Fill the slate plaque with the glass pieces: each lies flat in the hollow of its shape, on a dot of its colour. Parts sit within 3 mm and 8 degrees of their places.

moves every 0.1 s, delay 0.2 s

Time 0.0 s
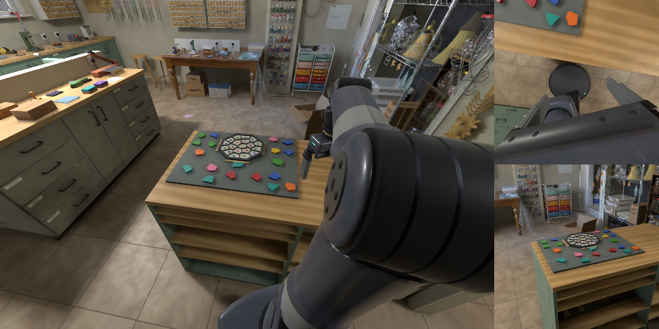C542 R553601350500600500596500529110e528530271

hold
B500502499
B501507496
B501514492
B502522488
B502529485
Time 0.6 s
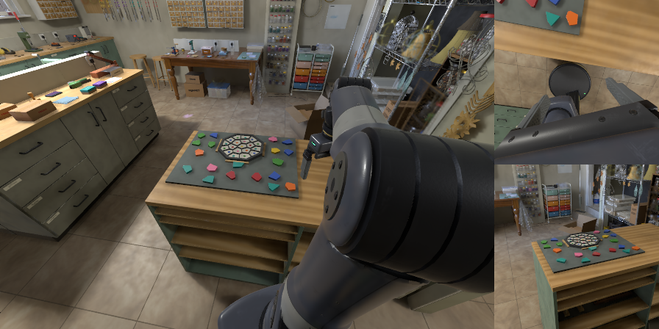C542 R553601350500600500596500529110e528530271

B503536481
B504542477
B505547474
B506552472
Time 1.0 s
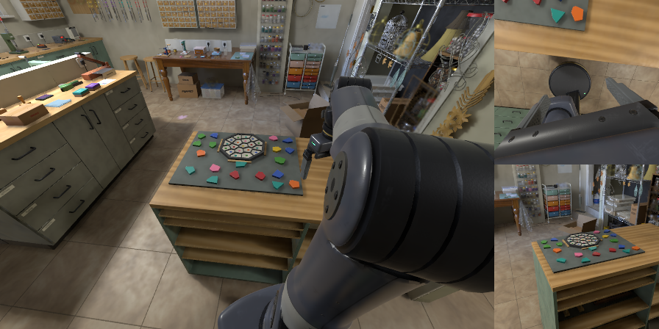C542 R553601350500600500596500529110e529530271

B506558468
B506561466
B507565464
B508568463
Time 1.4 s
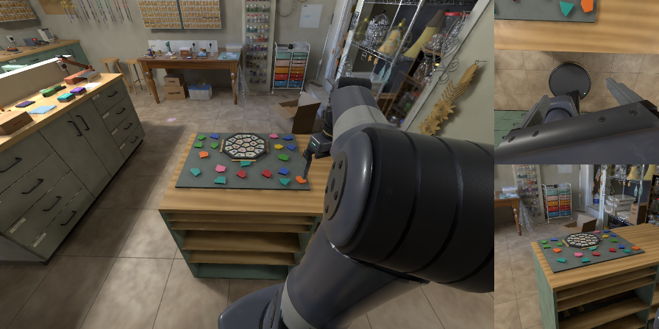C542 R553601350500600500596500529110e527530271

B508570462
B508572460
B508571461
B508570461
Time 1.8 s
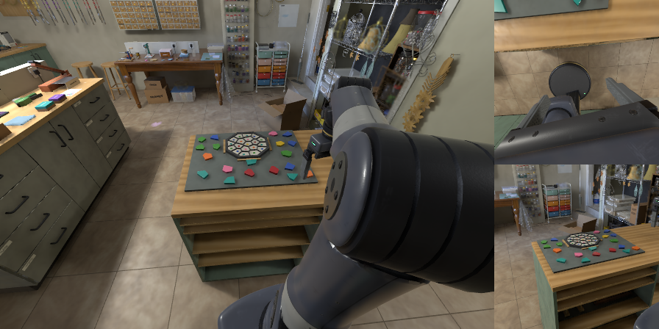C542 R553601350500600500596500529110e531530271

B508571461
B507568463
B507568463
B507564465
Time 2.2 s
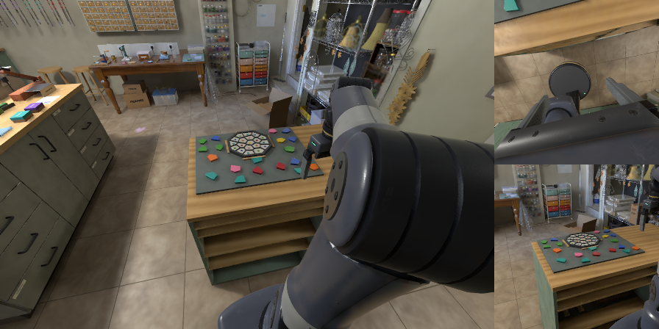C542 R553601350500600500596500529110e531530271

B507560467
B506555470
B505550472
B504545475
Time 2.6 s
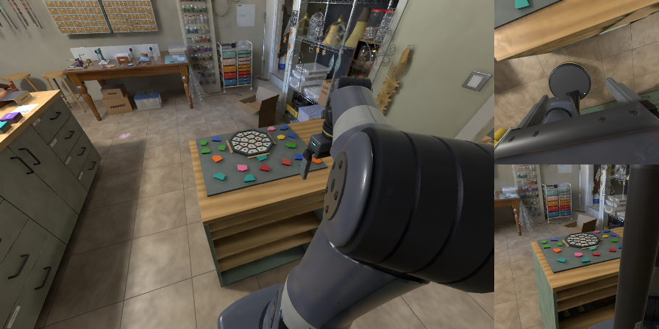C542 R553601350500600500596500529110e531530271

B504538479
B503533482
B502527485
B502519490
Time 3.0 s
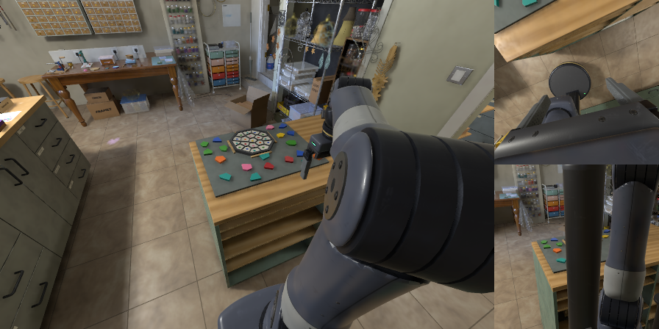C542 R553601350500600500596500529110e529530271

B501512493
B500505497
B500505496
B501510492
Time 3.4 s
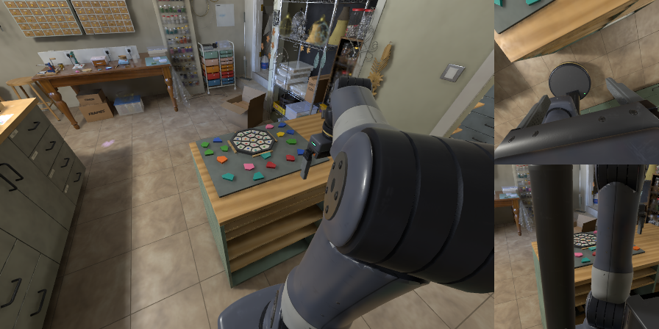C542 R553601350500600500596500529110e528530271

B501519485
B501527478
B502534472
B503540467
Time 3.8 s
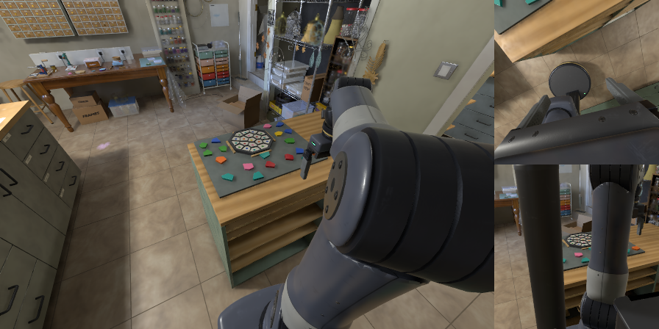C542 R553601350500600499596500529110e528530271

B504547461
B504553456
B505558452
B505561449
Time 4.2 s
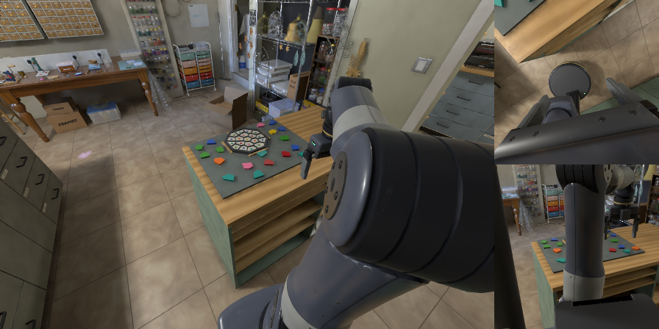C542 R553601350500600500596500529110e530530271

B506566445
B506569443
B506570442
B506570441
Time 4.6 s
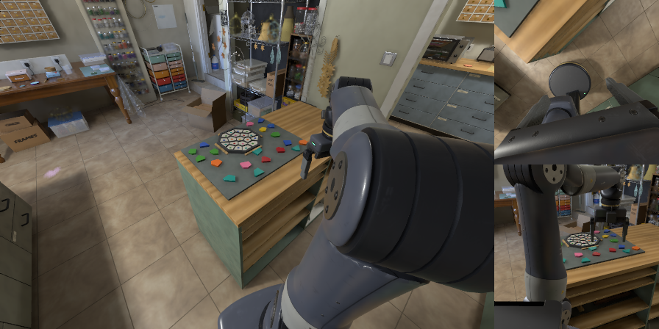C542 R553601350500600500596500529110e531530272

B507570442
B507571442
B506569443
B506566445
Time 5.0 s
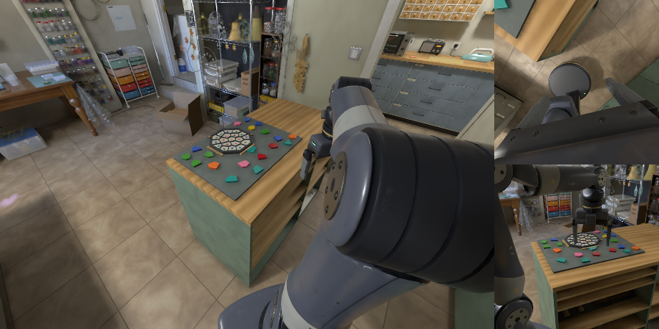C542 R553601350500600500596500529110e528530271

B505562449
B505558452
B504554455
B504548460
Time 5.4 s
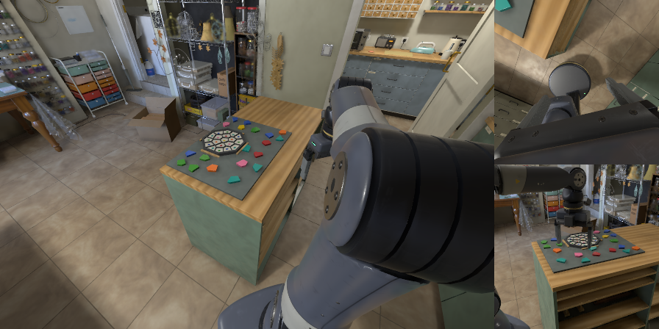C542 R553601350500600500596500529110e528530271

B503541466
B502534472
B502528477
B501520483
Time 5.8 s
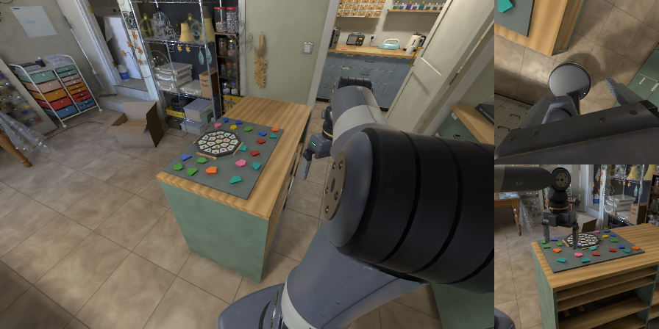C542 R553601350500600500596500529110e529530271

B501512490
hold
B501504497
B502510494
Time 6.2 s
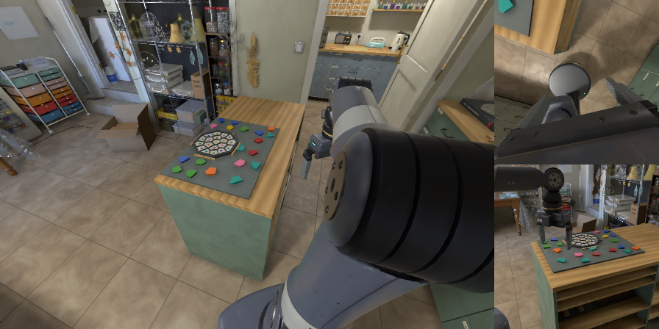C542 R553601350500600500596500529110e528530271

B504518490
B505524487
B507530483
B509537479
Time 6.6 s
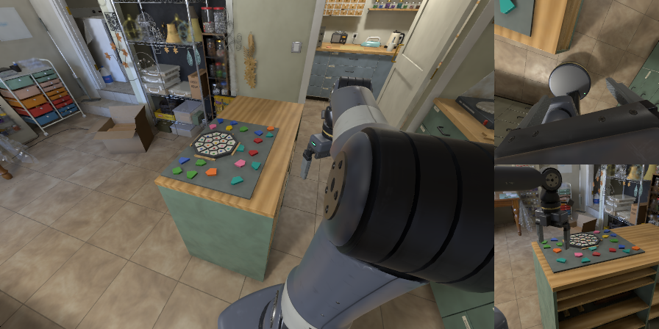C542 R553601350500600500596500529110e529530271

B511543476
B512547474
B513553470
B514557467
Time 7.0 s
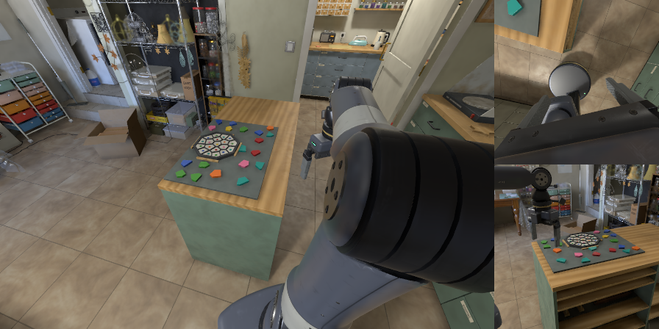C542 R553601350500600500596500529110e530530271

B515560466
B517565464
B517566463
B518569460
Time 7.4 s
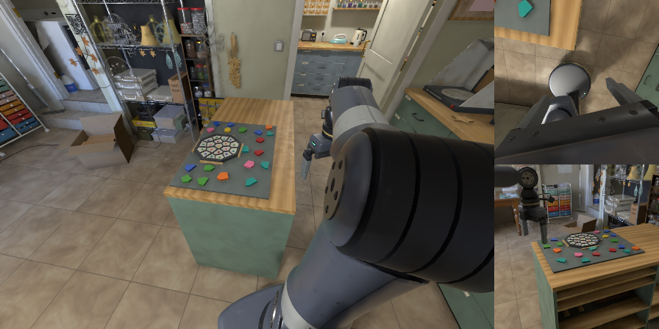C542 R553601350500600500596500529110e528530271

B518569460
B518570460
B518571460
B518568461
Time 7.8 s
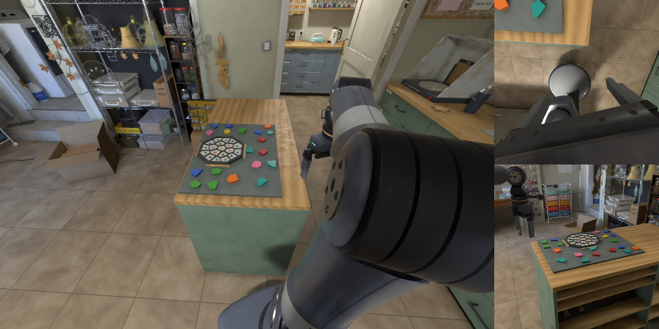C542 R553601350500600500596500529110e531530271

B518568461
B517565463
B516563464
B515559467
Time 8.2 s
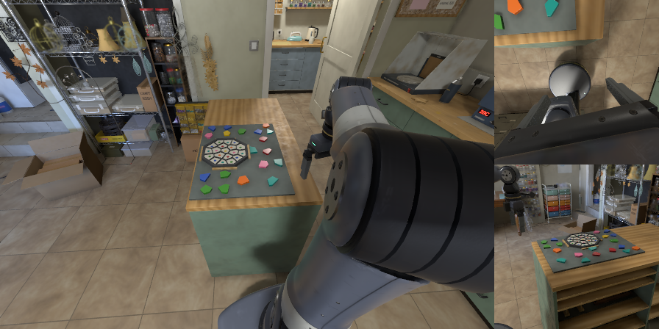C542 R553601350500600500596500529110e531530271

B514556469
B512551471
B511545474
B509539478
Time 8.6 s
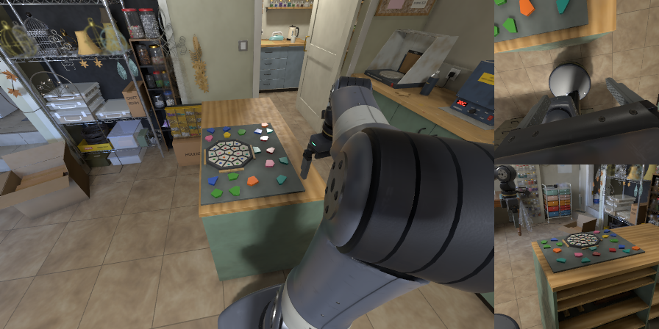C542 R553601350500600500596500529110e528530271

B508534481
B507528484
B505521488
B503514492
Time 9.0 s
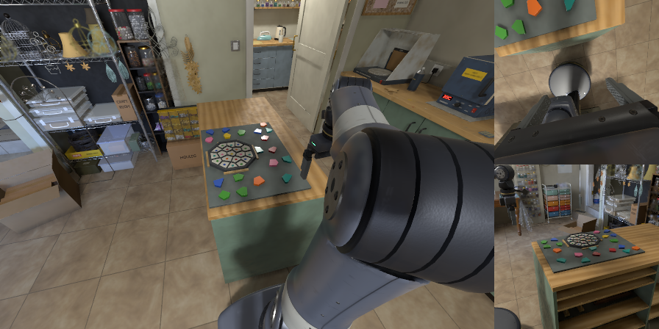C542 R553601350500600500596500529110e528530271

B501507496
B501504498
B501507495
B501514489
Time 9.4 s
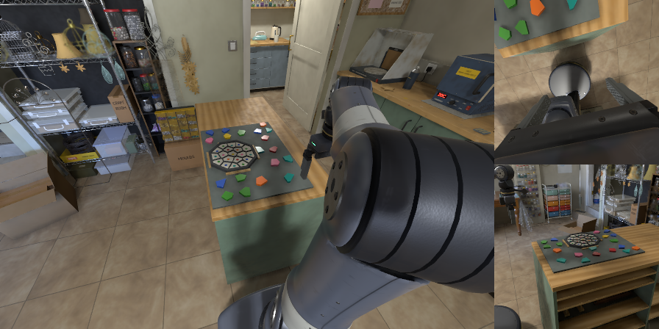C542 R553601350500600500596500529110e527530271

B502522483
B503529478
B504536473
B504541469
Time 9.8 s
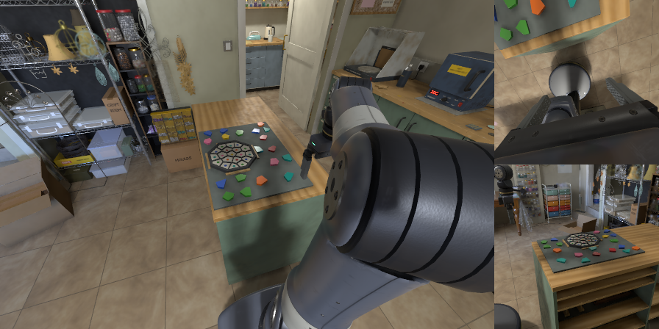C542 R553601350500600500596500529110e529530271

B505547464
B506553460
B507557457
B508561453
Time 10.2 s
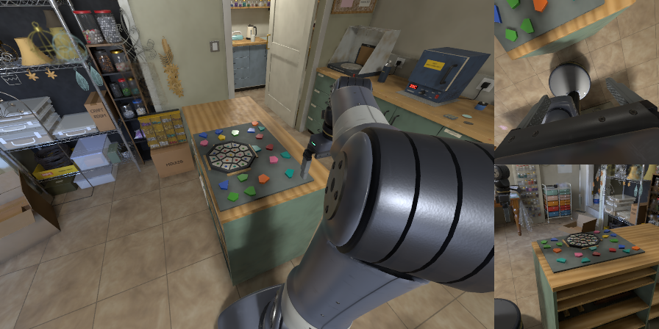C542 R553601350500600500596500529110e527530271

B508565451
B509568449
B509569447
B509571445
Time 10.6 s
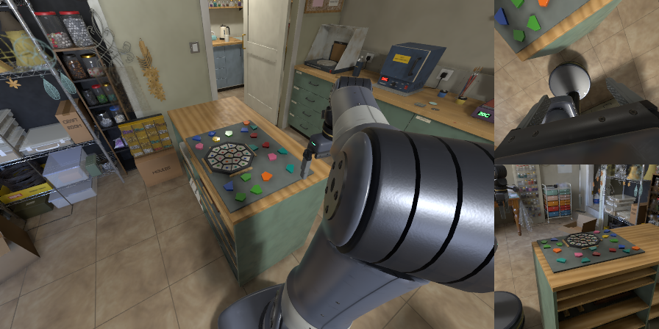C542 R553601350500600500596500529110e528530271

B509571446
B510571446
B510570446
B509569448
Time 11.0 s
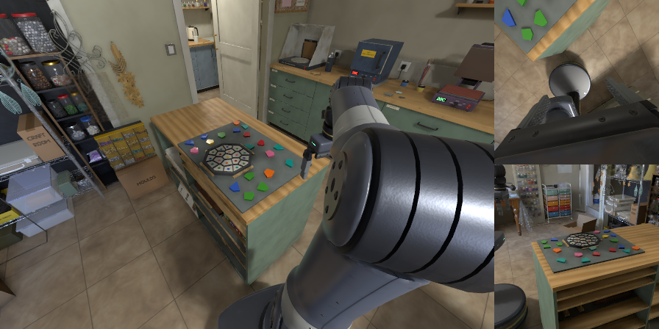C542 R553601350500600500596500529110e528530271

B508565451
B507563452
B507559455
B507554459
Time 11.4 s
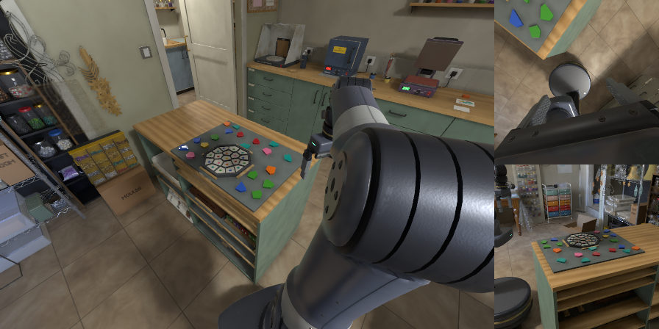C542 R553601350500600500596500529110e528530271

B506549463
B504542468
B504536472
B503531476
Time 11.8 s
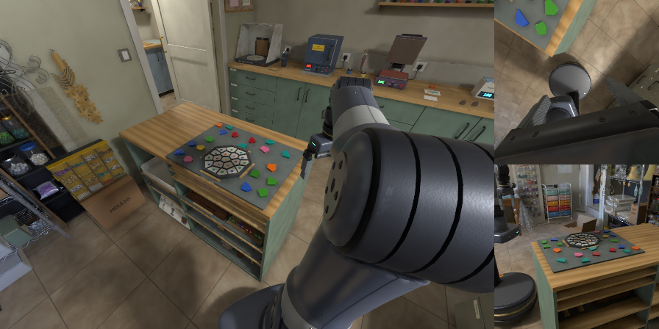C542 R553601350500600500596500529110e530530271

B502524482
B502516488
B501509493
hold
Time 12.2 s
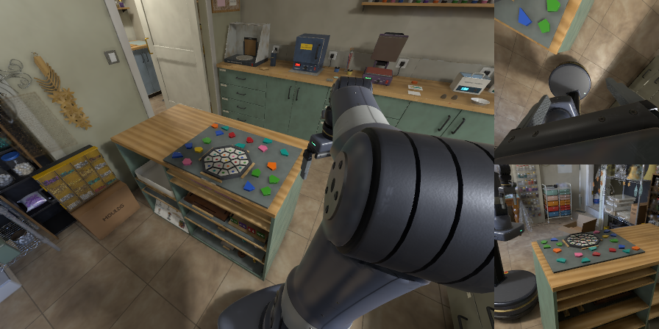C542 R553601350500600500596500529110e528530271

hold
hold
hold
hold
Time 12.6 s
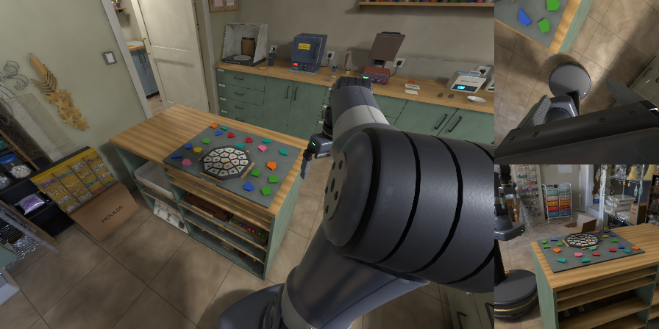C542 R553601350500600500596500529110e527530271

B501501499
B503505496
B506511491
B509517487
B512523482
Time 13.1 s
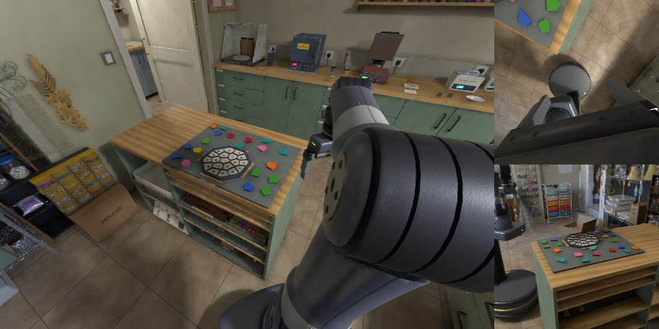C542 R553601350500600500596500529110e527530271

B515529477
B519534473
B522538469
B525544465
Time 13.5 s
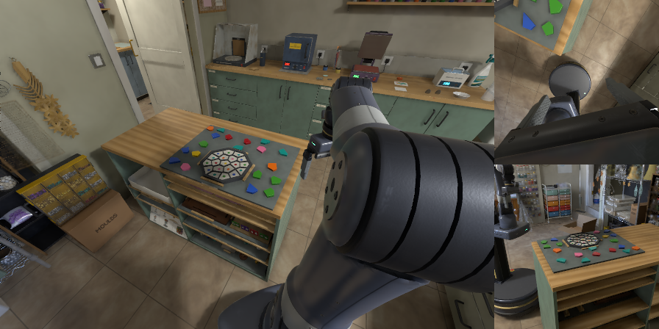C542 R553601350500600500596500529110e529530270

B527548462
B529551459
B531554456
B533558453
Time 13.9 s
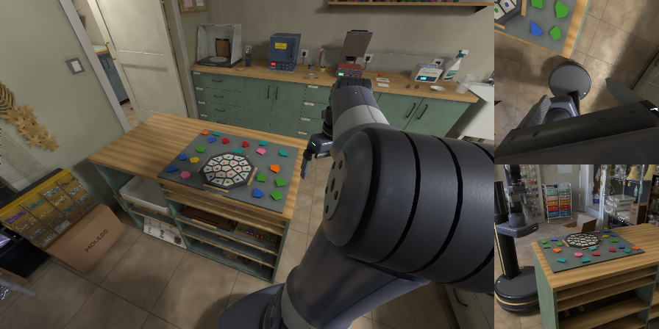C542 R553601350500600500596500529110e530530270

B535560452
B536562450
B536562450
B537563449
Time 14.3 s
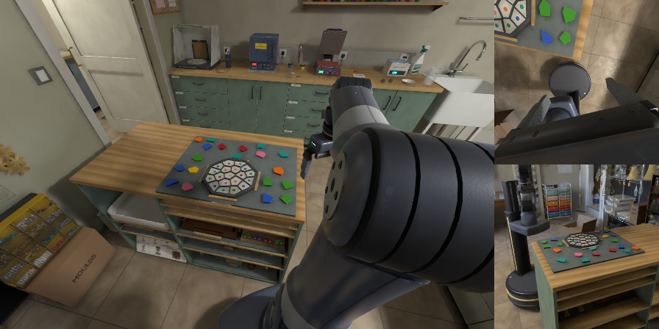C542 R553601350500600500596500529110e531530270

B536561450
B536562449
B535560452
B535560452
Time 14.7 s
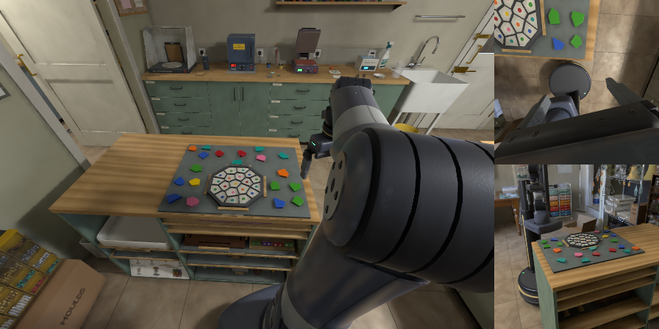C542 R553601350500600500596500529110e528530271

B533557454
B530553457
B528550460
R501500500 B526546463
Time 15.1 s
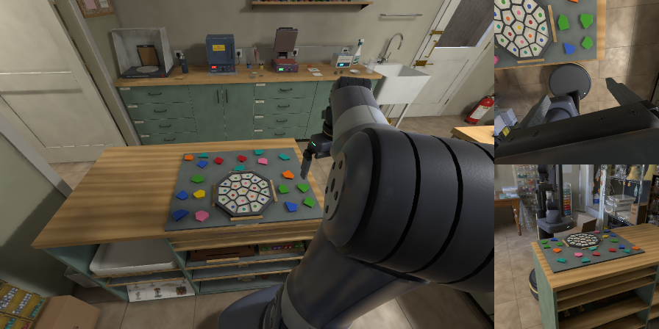C542 R553601350500600500596500529110e528530271

B524542466
B521537470
B518533473
B515527478
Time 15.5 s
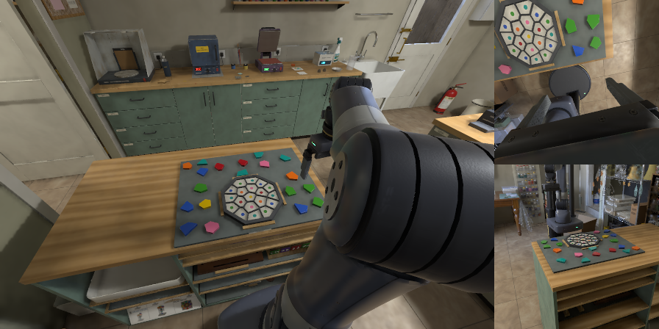C542 R553601350500600500596500529110e528530271

B512522483
B508516488
B505509493
hold
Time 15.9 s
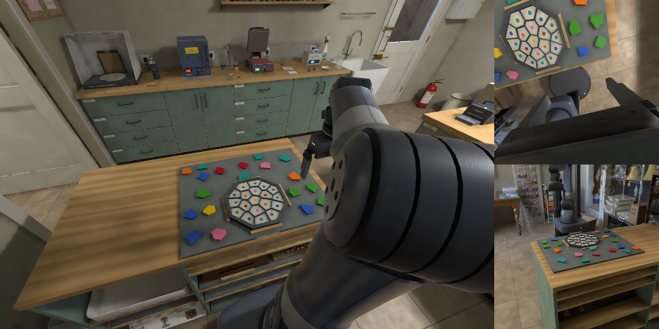C542 R553601350500600500596500529110e529530270

hold
hold
hold
R500500500
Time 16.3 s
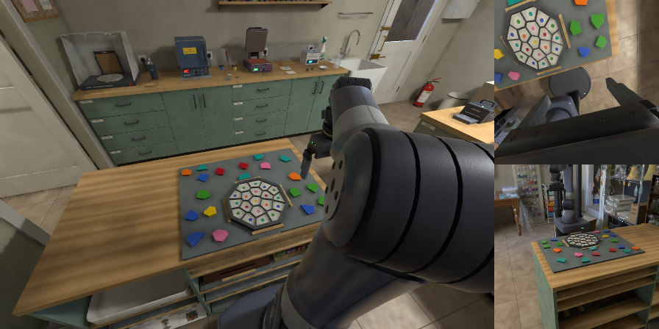C542 R553601350500600500596500529110e528530271

R501503501
R502508502500499500460
R504520505500498500460
R506532509500498500460
R509544513500497500460
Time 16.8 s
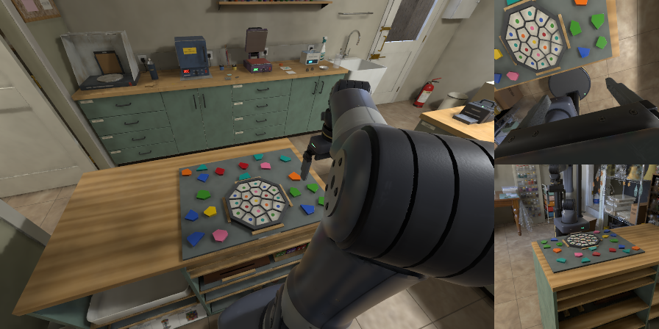C542 R554605351500600500595500531100e528530273

R510553516500496500500
R511557517500496500500
R511557516500496500500
R511558516501495500500
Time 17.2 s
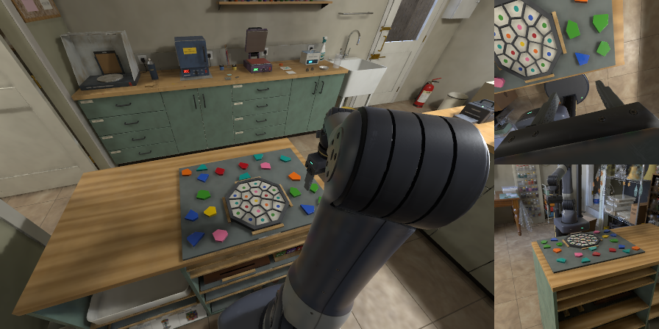C542 R558627357500600499593501536064e533532286

R510557516501495500500
R509552513
R508545511501497500500
R505530507
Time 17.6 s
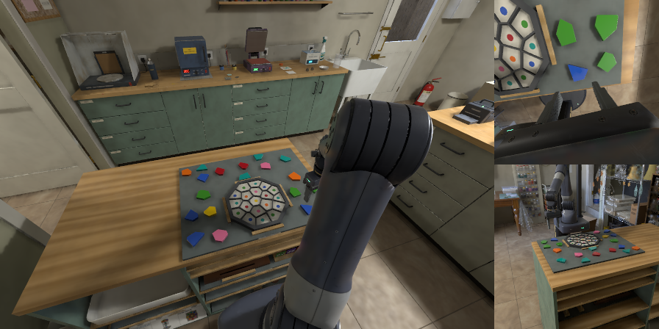C542 R562652364499600499591501541060e540539303

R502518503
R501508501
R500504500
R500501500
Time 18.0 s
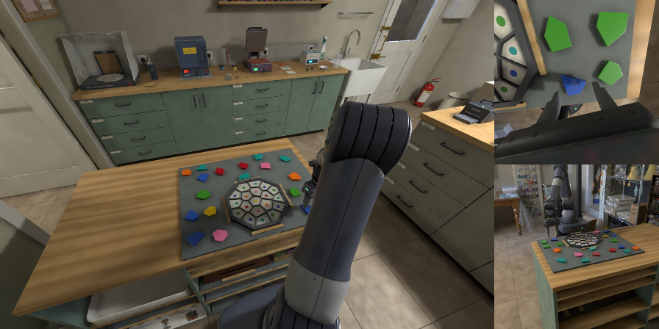C542 R564661366499600499590501543060e543542310

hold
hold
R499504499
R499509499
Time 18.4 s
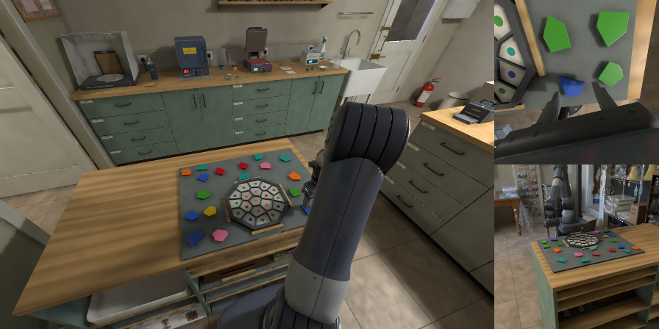C542 R564662366499600500590501543060e543543310

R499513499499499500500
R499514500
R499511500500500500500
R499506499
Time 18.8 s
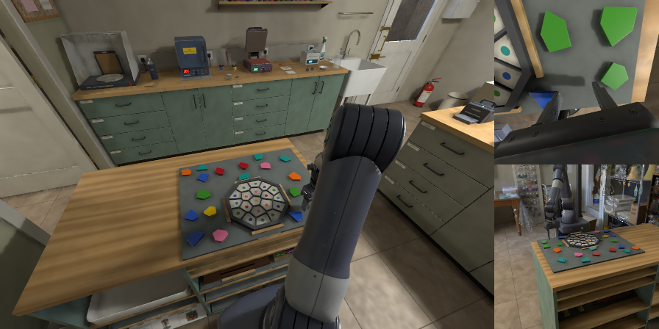C542 R563666366499600499590501544060e544544313

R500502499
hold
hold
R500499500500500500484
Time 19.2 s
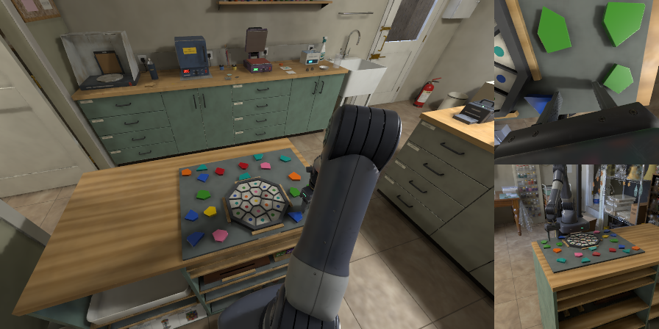C542 R563668366499600499590501543060e544546315

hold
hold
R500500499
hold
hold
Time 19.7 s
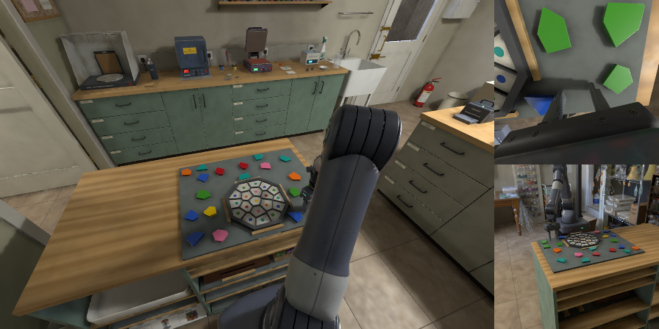C542 R563668366499600499590501543044e544546315

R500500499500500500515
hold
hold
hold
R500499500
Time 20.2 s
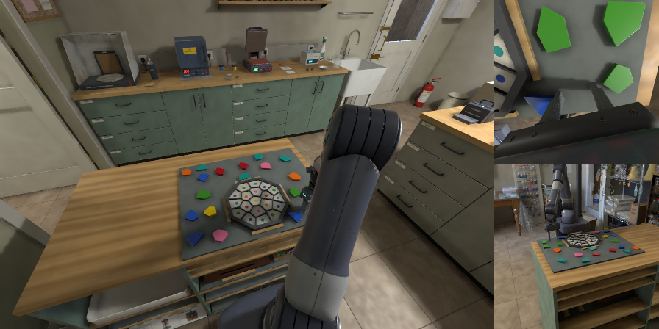C542 R563669366499600499590501543058e544546315

R499496500
R499492500
R500488499
R501485500
